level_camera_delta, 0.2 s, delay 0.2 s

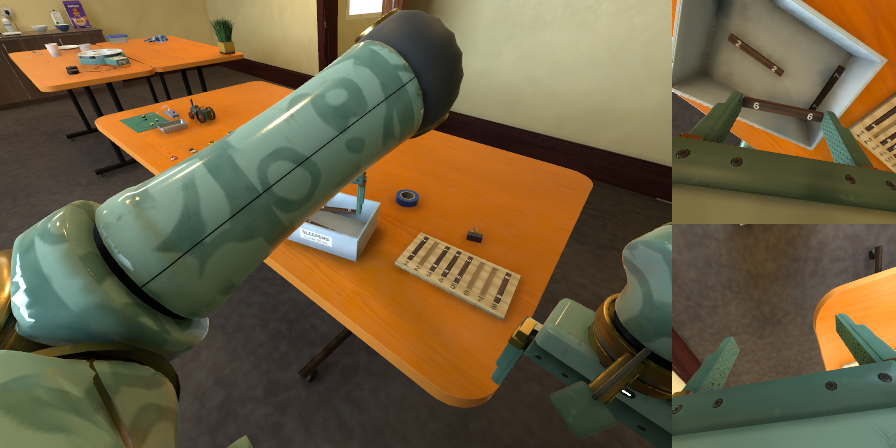R 224 336 110, 1 100 -1, -66 1 75, 110. L 1 381 536, -1 100 3, 98 1 -18, 89. Camera 1224, 0 63 78, 100 0 0

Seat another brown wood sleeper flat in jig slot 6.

R500500500 L588493463504459500496
